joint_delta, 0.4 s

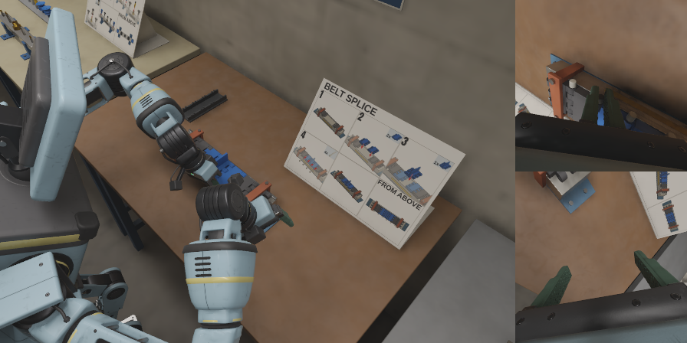R joints 118 58 -62 118 -106 99 -26, 532 -294 1040, 49 -4 -87, 86 -16 49, 100. L joints 131 16 -97 104 -103 63 -69, 515 -57 936, 35 -34 -87, -23 87 -43, 9. Torso joints 358. Base. Camera 292 -673 1789, 32 56 -76, 87 -49 0

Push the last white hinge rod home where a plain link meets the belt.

R500499500499500500500500 L500501500500500500499518 B500500500
